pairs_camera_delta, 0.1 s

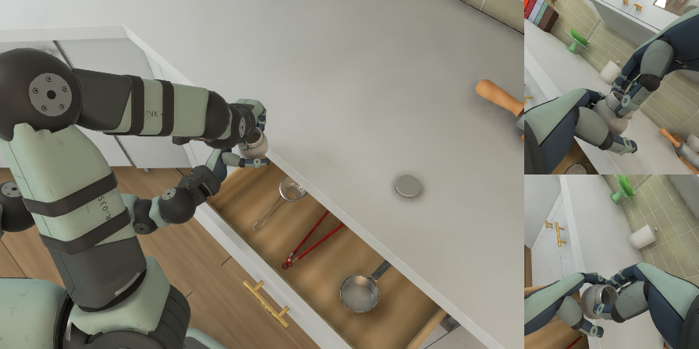R -28 -77 881, 14 47 87, 20 -88 44, 34, tips 12 15 105, 17 60 105, 3 63 105, -11 57 102. L -2 -60 908, 99 -17 0, 15 86 -49, 70, tips 13 2 104, 18 -80 105, 3 -81 105, -10 -81 102. Camera 1758, -8 -49 -87

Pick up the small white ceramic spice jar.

R: position x=+0 y=+0 z=-1 grip=-15 thumb thumb_x=+0 thumb_y=+24 thumb_z=-6 index index_x=+0 index_y=-11 index_z=-3 middle middle_x=+0 middle_y=-9 middle_z=-2 ring ring_x=+1 ring_y=-4 ring_z=-1 | L: position x=+3 y=+0 z=+0 rotation rx=+0.0 ry=-0.1 rz=-0.2 grip=-9 thumb thumb_x=+0 thumb_y=-6 thumb_z=+0 index index_x=+0 index_y=+6 index_z=+0 middle middle_x=+0 middle_y=+6 middle_z=+0 ring ring_x=+0 ring_y=+6 ring_z=+0
